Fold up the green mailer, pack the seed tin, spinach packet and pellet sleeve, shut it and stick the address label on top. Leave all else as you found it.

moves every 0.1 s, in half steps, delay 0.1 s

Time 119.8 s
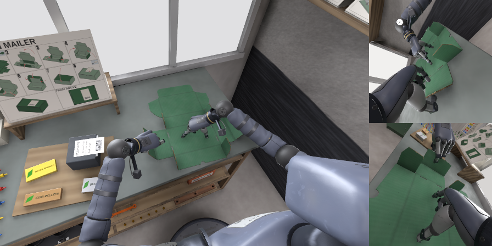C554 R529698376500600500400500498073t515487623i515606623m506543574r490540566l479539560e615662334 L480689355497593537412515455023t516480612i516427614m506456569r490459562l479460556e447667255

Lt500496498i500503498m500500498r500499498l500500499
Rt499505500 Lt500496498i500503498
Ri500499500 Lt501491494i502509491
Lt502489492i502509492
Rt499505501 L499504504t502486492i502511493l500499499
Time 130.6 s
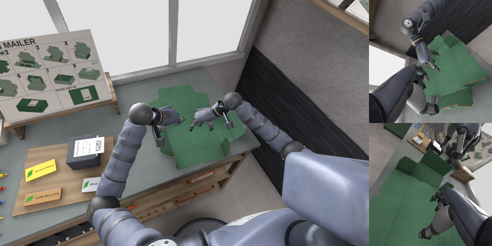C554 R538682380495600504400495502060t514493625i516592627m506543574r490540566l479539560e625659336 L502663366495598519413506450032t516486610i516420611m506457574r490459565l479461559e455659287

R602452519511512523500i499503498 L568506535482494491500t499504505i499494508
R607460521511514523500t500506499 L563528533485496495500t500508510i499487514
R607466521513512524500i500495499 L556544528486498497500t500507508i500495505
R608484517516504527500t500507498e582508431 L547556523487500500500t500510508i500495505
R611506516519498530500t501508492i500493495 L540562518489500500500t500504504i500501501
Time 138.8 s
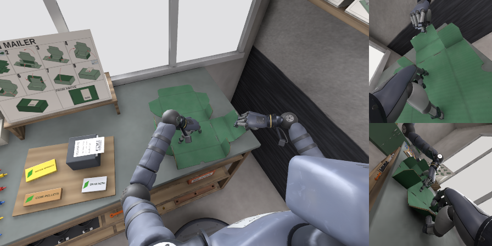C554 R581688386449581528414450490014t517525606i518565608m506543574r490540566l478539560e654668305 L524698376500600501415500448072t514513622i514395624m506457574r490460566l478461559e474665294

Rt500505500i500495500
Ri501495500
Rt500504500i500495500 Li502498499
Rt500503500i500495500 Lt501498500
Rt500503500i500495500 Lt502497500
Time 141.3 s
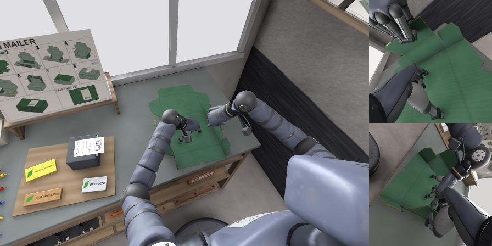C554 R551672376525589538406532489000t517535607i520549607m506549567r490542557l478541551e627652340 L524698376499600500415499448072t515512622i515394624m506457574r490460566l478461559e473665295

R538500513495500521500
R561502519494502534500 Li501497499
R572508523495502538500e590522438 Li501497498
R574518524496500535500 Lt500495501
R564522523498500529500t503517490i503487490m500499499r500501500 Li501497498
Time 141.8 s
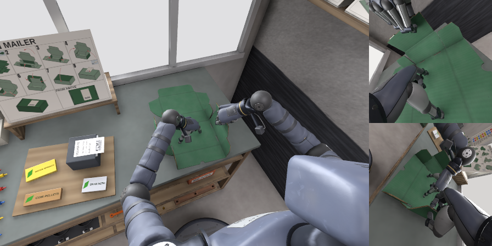C554 R563672380503594534401507489000t517536607i520550607m506548566r490542556l478542551e647656328 L524698376499600500415499448072t515512622i515394623m506457574r490460566l478461559e473665295

R539516516498502516500t501506497i501495497m500500501r500501500
Rt500499500i500501500m500501500r500499500 Li501496498
Rt500497500i500502500r500499500
Rt500496499i499503500
Rt500495499i499504500 Li502496498
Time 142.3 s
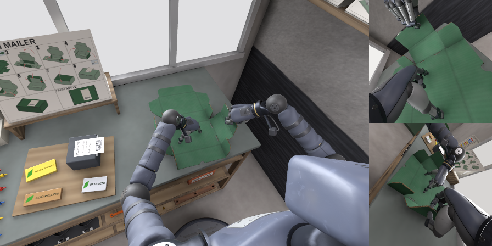C554 R569674382493594534401497489001t517534607i520551607m506549566r490542556l478542551e652657324 L524698376499600500415499448072t515512622i515394623m506457574r490460566l478461559e473665295

Rt499490500i498514500m500500502r500500503l500498504
Rt499491501i498514500m500498504r500499504l500499503 Li502495498
Rt500495500m500496506r500499507l501498506
Rt501501500m500497504l501499502
R501498504t500499500i499505500l500500502
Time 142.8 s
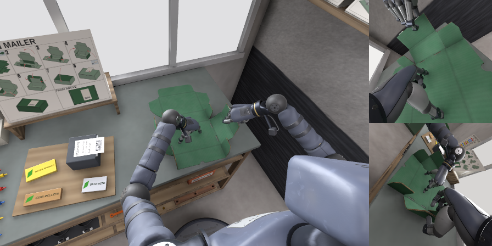C554 R569674382493594534401497489018t517524607i517566608m506546571r490541561l478540555e652657324 L524698376499600500415499448072t515512622i515393623m506457574r490460566l478461559e473665295

R501468504m500498503r500500502l500500502 Lt501496501i501495497
R499440497497498501500t499497500i499505500r500500502
R493446466482490502500t500497500i500503500 L501528498
R485464433467482503500t500496500i500504500r500500502l500500502
R484474418460480505500
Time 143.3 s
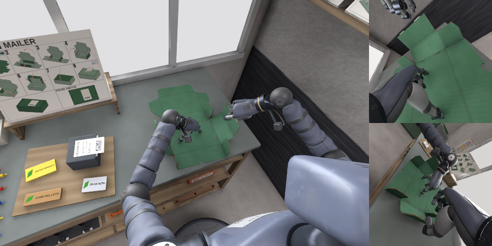C554 R568663376491596525401495484022t516521607i517572608m506543574r490541565l478540558e651653328 L524698376499600500415499448072t515512622i515393623m506457574r490460566l478461559e474665295

R484484418460480505500
R486520438469482504500 Li502494497
R491562461478488503500t500501500i500499500
R496588482l501499500
R499592496496498501500
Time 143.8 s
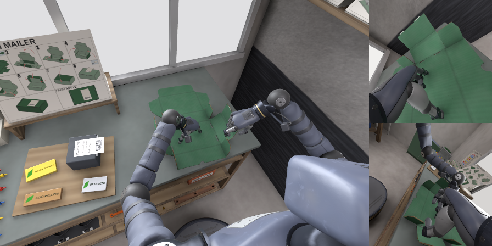C554 R565669357486599497405486473025t517519607i517574608m506543574r490541566l478540559e650658324 L523698376499600500415499448072t515512622i515393623m506457574r490460566l478461559e473665295

R499560502
R499522504 Li501494497
hold
R501502504
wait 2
R500502506
R501502509 Li501493497
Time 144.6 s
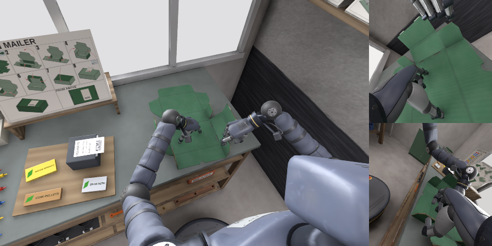C554 R565679356486599496405485472024t517520607i517574608m506543574r490541566l479539559e650660321 L523698376499600500415499448072t515512622i515393623m506457574r490460566l478461559e473665295

R499504508
hold
R501502504
Li501494497
hold
Li501495497
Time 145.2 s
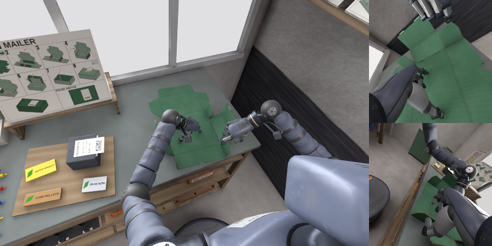C554 R565679357486599496405485472024t517520607i517574608m506543574r490541566l479539559e650660322 L523698376499600500415499448072t515512622i515393623m506457574r490460566l478461559e473665295

hold
hold
hold
hold
hold
Li502494497
hold
hold
hold
hold
hold
hold
Li501494497
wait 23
Li501494497
hold
hold
hold
hold
hold
hold
hold
hold
hold
Li501494497
hold
hold
hold
hold
R501520504499500502500t500501500 L501530498
R501536504t500503499i500496499m500500499r500500499
R501542503499500504500t500502500i500497500m500501500r500499500 L501532498
R501538504t500503500i500496500 L501534498
R501524504t501506499i501495499m500500499r500500499
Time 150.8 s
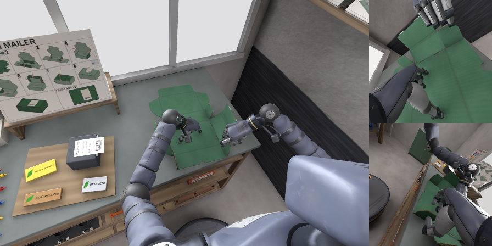C554 R565685357484599496405484472021t517522606i517571607m506543574r490540566l479539559e651662319 L524698376499600500415499448072t515512622i515393623m506457574r490460566l478461559e474665295

Rt501513496i502488495m500500497r500500497l500501498
Rt500500499i500498500m500499500r499500500l500501500
Rt500503499i500495499m500500499r500500499l500501499
Rt500496502i500500503m500500502r500500502l500500502
Rt500501502i500497502
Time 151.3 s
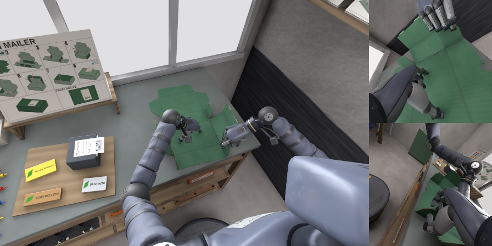C554 R565688357484599496405483472010t517528605i518563606m506543572r490540565l479540558e651663318 L524698376499600500415499448072t515512622i515393623m506457574r490460566l478461559e474665295

Rt500502502i500497502
Rt500504501i500496501
Rt501505500i501495500
Rt501505500i501495500 Li502494497
Ri501494500 Li502494497
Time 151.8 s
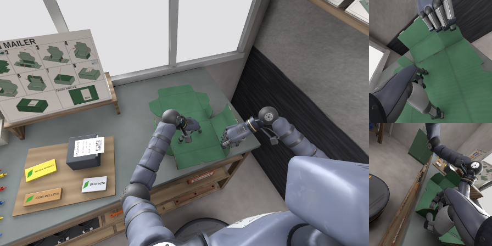C554 R565688357484599496405483472004t518532607i519558608m506544574r490540566l479539560e651662318 L524698376499600500415499448072t515512622i515393623m506457574r490460566l478461559e474665295

Rt500503500i501495500
Rt499503499i500495499
hold
Rt500501500i500499500
Rt501507496i502492495m500500499r500500498l500500498
Rt502515490i503485489m500500497r500500497
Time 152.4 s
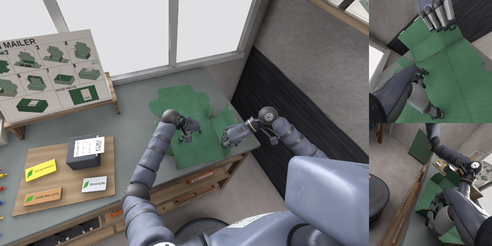C554 R565687357484599496405483472000t517536607i519552608m507544574r490540566l479539560e651662318 L524698376499600500415499448072t515512622i515393623m506457574r490460566l478461559e474665295

Rt503520485i505481484l501500497
R497500509499502497500t503519487m500500497r500500497 Li501493497
R493494514500504494500t503521486i505480484m500500497r500500497l501501497
R491492520501502490500m500500497r500500497
R489490526502502488500m500500497r500500497l500500498 Lt502496501
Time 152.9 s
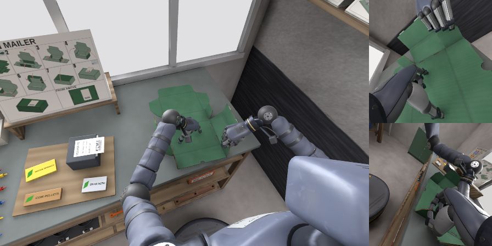C554 R564687358486599496405485474000t518538606i519551608m507544570r490540562l479540556e650662319 L524698376499600500415499448072t515512622i515392623m506457574r490460566l478461559e474665295

R484490533505502487500i505480483m500500497r500500497l500500498 Li502494497
R484490534505500485500 Li502495497
R489492526m500500497r500501498l500501498
R495496515501500496500 Li503495498
Li503495498
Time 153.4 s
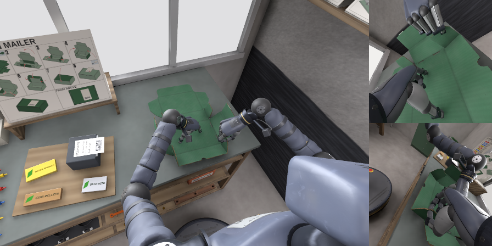C554 R561684363497600499404497474000t518537607i519551608m507544566r491540558l479540553e643660327 L524698376498600500415498447072t515511622i514392623m506457574r490460566l478461559e474665295

Rm500501498r499501499l500501498
Li504496498
hold
Rr500501499 Lt502497500
hold
Li504496498
Li504496498
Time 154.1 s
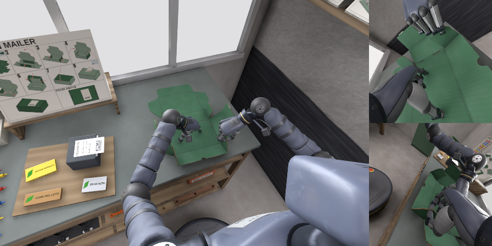C554 R561684364498600499404497473000t518537607i519551608m507545563r490542556l478542551e643659327 L524698376498600500415498447072t516511622i515392623m506457574r490460566l478461559e474665295

Lt502497501
Li504496498
hold
Li504496498
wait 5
Li504496498
Li505496498
hold
hold
hold
hold
Li504496498
Li504496498
Li504496498
Li504496498
Li504496498
Li504496498
Li504496498
Li504496498
Li504496498
Li504496498
hold
hold
hold
R491498525501496496500
R483498541503494492500
R483502547 Lt503497500i504496498
R487508548 Li504497498
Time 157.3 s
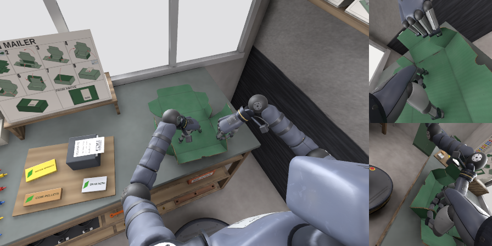C554 R560684367500600500404500471000t518537607i519551608m507545563r490542556l478542551e639658331 L524698376498600500415499447072t516511622i515392623m506457574r490460566l478461559e474665295

R490514547
R488520545
R490526541
R491528537499500502500
R495530532 Li503497499
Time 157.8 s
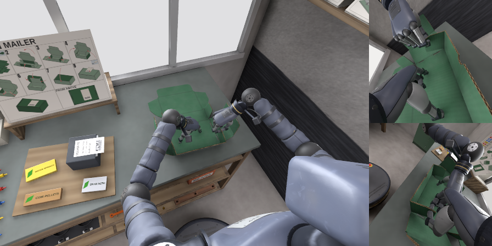C554 R556687378500600500404500471000t518537606i519551608m507545563r490542556l478542551e631656336 L523698376498600500415499447072t516511622i515392623m506457574r490460566l478461559e474665295

R495528526
R496522518
Rt502516490i504484487r500501500 Li503498499
R502506505t500506497i501494496
R504494501502502501500t500499500i500501500r500499500
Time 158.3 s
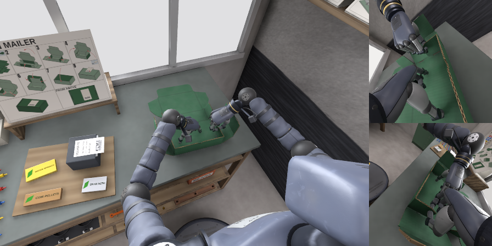C554 R555690382500600499404499471000t518537606i519551608m507545563r490542556l478542551e629656337 L523698376498600500415498447072t516511622i515392623m506457574r490460566l478461559e474665295

R501450503t500498500i500502500r500499500
R500410513504502501500t500499500i500501500
R490420554512502508500t500498500i500501501
R480456593521502514500t500496500i499507500m500499505r500500503l500499503 Lt502497501i503498499
R475484614524502517500t499488500i498515499m500499506r500499504
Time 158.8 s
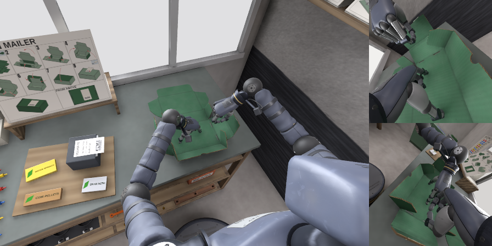C554 R554675389495600507404497472000t518535606i519553609m507545563r490542556l478542551e627650342 L523698376498600500415499447072t516511622i515392623m506457574r490460566l478461559e474665295

R473500618526502518500t499494501i499506499m500500506r500499508l501498506
R476526604524502517500t499492500i499509499m499500506l500499503
R481548583519500513500t499490500i499511500m499500506 Li504497499
R490538547511500506500t500492500r500500502l500500502
R496516518t500496500i499507500m500500502
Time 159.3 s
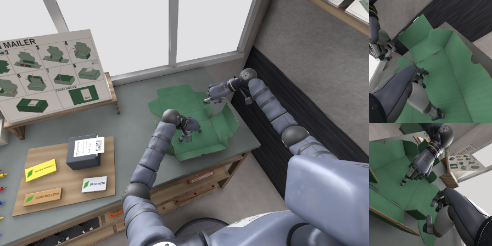C554 R547679416482595525405489472021t517521607i517570608m506544573r490541565l478540556e615645346 L524698376498600500415499447072t516512622i515393623m506457574r490460566l478461559e474665295

Rr500500501
Rl500500502
hold
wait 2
R499506504l501499500
hold
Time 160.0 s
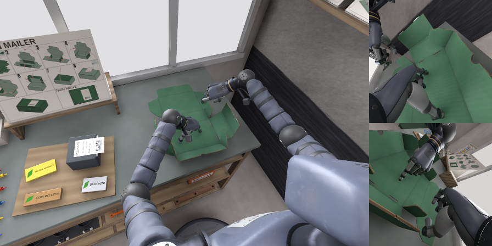C554 R547679416481595526405489472025t517519607i516574608m506544574r490541566l478540559e615645346 L524698376498600500415499447072t516512622i515393623m506457574r490460566l478461559e474665295

Lt501497501
hold
Li503497499
hold
hold
Li503497498
hold
hold
hold
hold
hold
hold
hold
hold
hold
hold
Li503496498
hold
hold
hold
hold
hold
hold
hold
hold
hold
Li504496498
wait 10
R500520506499500502500t499501500i500499500
R499536508499498504500t500506498i501494498m500500498r500500499l500501499 L501534496498500499500
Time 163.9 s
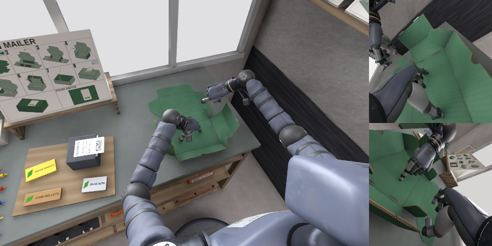C554 R547681417481595526405489472024t517520607i516574608m506544574r490540566l479539559e614646346 L524698376498600500415499447072t516511622i515393623m506457574r490460566l478461559e474665295

R499542510499496504500t500504500i500495500m500500501r500500501l500500501 L501534498496498499500
R499538510t501504500m500500501l500500501 L501534496496498501500
R499524508t501505499i501496499m500499500r500500499l500500499 L501534496
Rt500501500i500499500m501500500r499500500l500501500
Rt500502499i501496499m500500499r500500499l500500499 Li502496498
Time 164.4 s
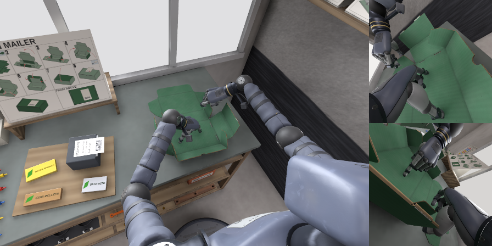C554 R546687418479594526405487470014t517527606i518567606m506543574r490540565l479539559e612646346 L524698377499600500416499446072t516512622i517393623m506457574r490460566l478461559e474665295

Rt500506498i501491497m500500497r500500497l500500498
Rt500503501i500496501m500500501r500500501l500500501 Li501495498
Rt500503501i500497502r500500501
Rt500501502i500498503
Rt500502501i500496501 Li501496498
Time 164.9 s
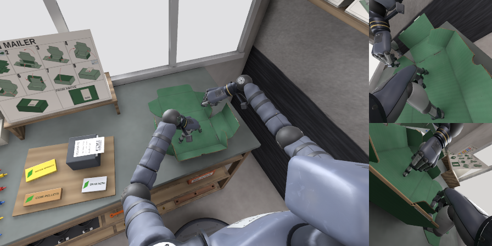C554 R546687418479594526405487470007t517531606i518562608m507543574r490540566l478539560e612646346 L524698377499600500416499446072t516512622i516392623m506457574r490460566l478461559e474665295

Rt501503500i501495500
Rt501504500i501494500 Li501496498
Ri501495500
Rt500503500i501495500 Li501496498
Rt499503499i500496499
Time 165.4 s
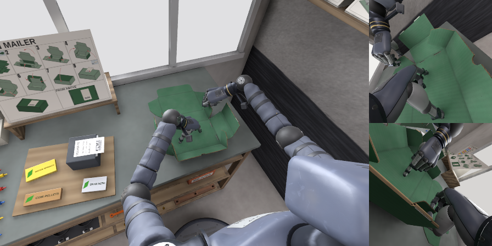C554 R546687418479594526405487470000t518535607i519554608m507543575r490540566l478539560e612646346 L524698377499600500416499446072t516512622i516393623m506457574r490460566l478461559e474665295

hold
Rt500503500i500499500 Li501495498
Rt501506497i501493496m500500498r500500499l501500499 Li500495497
Rt502514491i503486490m500500497r500500497l501500497
R501504503t503519486i505481484m500500497
R501500498500498500500m500500497r500500497
R500498494501496496500t503520486i505479484m500500497r500500497l501500498
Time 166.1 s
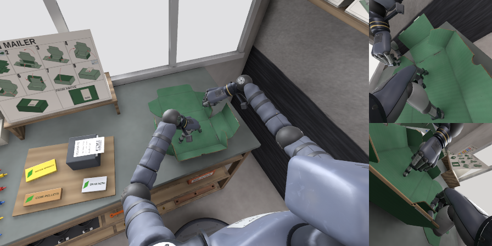C554 R546687417479594526405487470000t518538606i519552608m507543572r490540563l479540557e612647346 L524698377499600500416499446072t516512622i515393623m506457574r490460566l478461559e474665295

R502494488501498492500m500500497l501500498
R503492480501498492500m500500497r500500497l500500498
R505494474501498490500i505480482m500500497r500500497l500500498
R505496468502500488500
R507498462501502490500m500500497r500501497l500501498 L501534498497498501500
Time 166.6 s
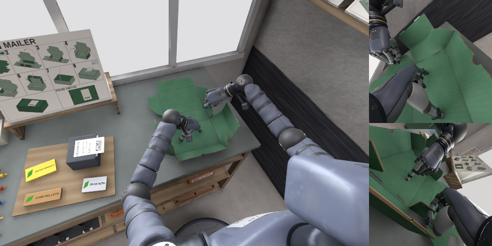C554 R547684412485595528405495468000t518538607i519551609m507544567r490540559l479540554e618649344 L524698377499600500416499446072t516512622i516393623m506457574r490460566l478461559e474665295

R508502458499504491500
R512510460
R513516462499500497500m500501498r499501499l500501498
R513522462 Lt503496501
R513528464
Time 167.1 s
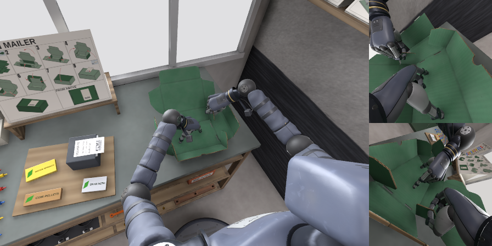C554 R550684401490595531405500470000t517538606i519551609m507544564r490541557l478541552e626655338 L524698377499600500416499446072t515512622i516393623m506457574r490460566l478461559e474665295

R511532470r500502499 Li499495497
R511534474
R509536480
R507534486
R505532493 Li500494497
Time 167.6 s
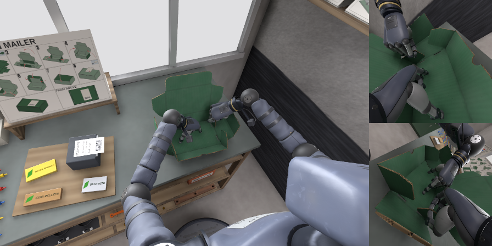C554 R552689393490595531405500470000t518538606i519551608m507545563r490543556l478541551e632659333 L524698376499600500416499446072t515512622i515393623m506457574r490460566l478461559e474665295

R502528501
R502522505
hold
hold
hold
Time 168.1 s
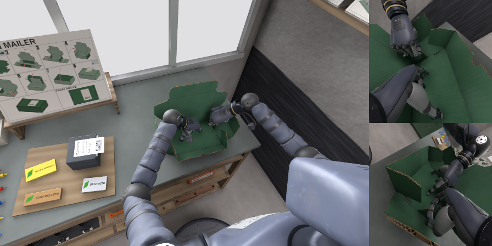C554 R553691391490595530405500469000t518537606i519551608m507545563r490543556l478541551e632660332 L524698376498600500416499446072t515512622i515393623m506457574r490460566l478461559e474665295

hold
hold
hold
hold
hold
hold
hold
hold
hold
hold
Li501494497
hold
hold
hold
hold
hold
hold
hold
hold
hold
hold
Li500494497
hold
hold
hold
hold
hold
hold
hold
hold
hold
hold
hold
Li500495497
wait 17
L500492500
L498450499496500501500t504494501i500497498
L495422502498502499500t500498501i501500499
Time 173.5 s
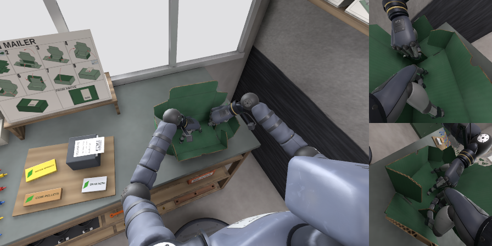C554 R553691392490595530405500469000t518537606i519551607m507545563r490543556l478541551e632660332 L524693376498600499416498446069t518508623i515392623m506457574r490460566l478461559e473664296

L491420497501504498500t497498502i500505502
R501514503 L486440491i500505502
L482462490500504500500t498495501i500505502
Rt501521487i505480484 L481476489500506500500i500505501
L481482489498506499500i500504500
